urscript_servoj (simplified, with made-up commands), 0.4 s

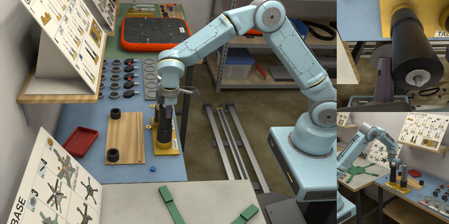R joints 19 39 24 89 -36 66 -19, 615 -32 175, -1 0 -100, 20 -98 0, 62. Torso joints 470. Camera 740 858 848, -11 -80 -59, -99 10 6
servoj([0.3278, 0.6721, 0.4236, 1.5584, -0.6235, 1.1547, -0.3322])
rq_move(36)
set_torso([0.470])

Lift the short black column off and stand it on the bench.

rq_move(178)
